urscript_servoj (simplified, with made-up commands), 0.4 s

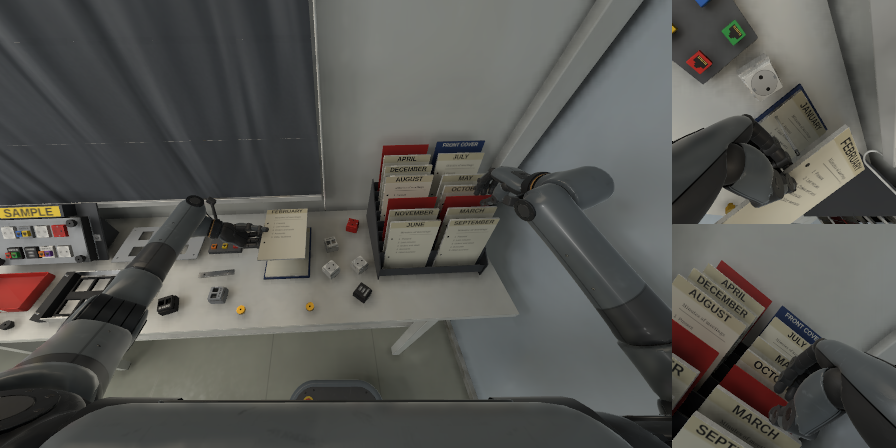R joints -1 57 3 116 44 -55 21, 583 -411 289, 27 2 -96, 96 4 27, 15, tips 17 31 124, 25 63 125, 6 63 124, -14 62 121. L joints 27 38 -16 58 101 -80 83, 596 241 115, 8 -99 7, -6 6 100, 0, tips 17 -39 124, 24 -55 125, 6 -55 124, -13 -54 120. Torso joints 722. Base. Head 0 50. Camera 127 0 722, 64 0 -77, 0 -100 0
right: servoj([-0.0259, 1.0007, 0.0535, 2.0180, 0.7606, -0.9524, 0.3673])
right: rq_move(215)
right: set_thumb([0.017, 0.031, 0.124])
right: set_index([0.025, 0.063, 0.125])
right: set_middle([0.006, 0.063, 0.124])
right: set_ring([-0.014, 0.062, 0.121])
left: servoj([0.4798, 0.6679, -0.2841, 1.0155, 1.7641, -1.4042, 1.4516])
left: rq_move(255)
left: set_thumb([0.017, -0.039, 0.124])
left: set_index([0.024, -0.055, 0.125])
left: set_middle([0.006, -0.055, 0.124])
left: set_ring([-0.013, -0.054, 0.120])
set_torso([0.722])
set_base([0.000, 0.000, 0.0000])
set_head([-0.0016, 0.8803])

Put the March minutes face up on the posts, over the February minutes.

right: servoj([-0.0277, 0.9964, 0.0494, 2.0144, 0.7554, -0.9464, 0.3657])
right: set_index([0.024, 0.063, 0.125])
left: servoj([0.4701, 0.6678, -0.2824, 1.0243, 1.7631, -1.3941, 1.4561])
left: set_thumb([0.023, -0.072, 0.108])
left: set_index([0.022, -0.035, 0.115])
left: set_middle([0.006, -0.046, 0.120])
left: set_ring([-0.013, -0.050, 0.119])
